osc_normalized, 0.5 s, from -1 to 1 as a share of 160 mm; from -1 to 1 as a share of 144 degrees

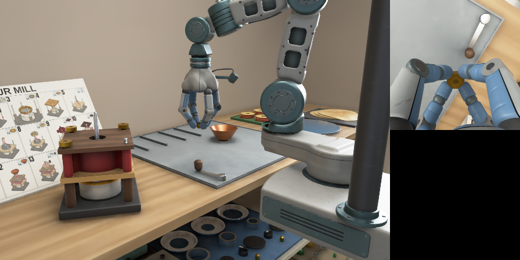R 439 85 152, 0 0 -100, 33 95 0, 20, tips 0 -18 156, 20 0 157, 0 21 157, -19 0 157. Base. Camera -265 817 397, 68 -69 -26, -71 -70 0

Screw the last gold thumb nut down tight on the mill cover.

[-0.123, 0.730, 0.171, -0.002, 0.000, 0.382, 0.93, 0.000, 0.000, 0.000, 0.000, 0.000, 0.000, 0.000, 0.000, 0.000, 0.000, 0.000, 0.000, 0.000, 0.000, 0.000]
